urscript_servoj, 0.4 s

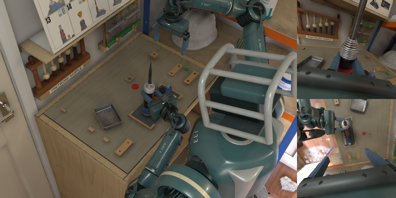R joints 131 47 -101 95 -60 107 -41, 419 -239 1226, -1 0 -100, 100 0 -1, 110. L joints 32 -3 -74 107 -42 -73 62, 443 -147 1030, 95 -31 -9, -32 -95 0, 34. Torso joints 419. Base. Camera -99 639 2101, 37 -54 -76, -80 -60 4
servoj([2.2796, 0.8249, -1.7580, 1.6564, -1.0544, 1.8701, -0.7083]) # right
rq_move(0) # right
servoj([0.5632, -0.0448, -1.2866, 1.8645, -0.7383, -1.2706, 1.0810]) # left
rq_move(177) # left
set_torso([0.419])
set_base([0.000, 0.000, 0.0000])

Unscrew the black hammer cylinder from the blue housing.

servoj([2.2805, 0.8258, -1.7575, 1.6587, -1.0540, 1.8699, -0.7067]) # right
servoj([0.5641, -0.3184, -1.3219, 1.5534, -0.9992, -1.6604, 1.2044]) # left
rq_move(196) # left
set_base([0.000, 0.000, 0.0001])
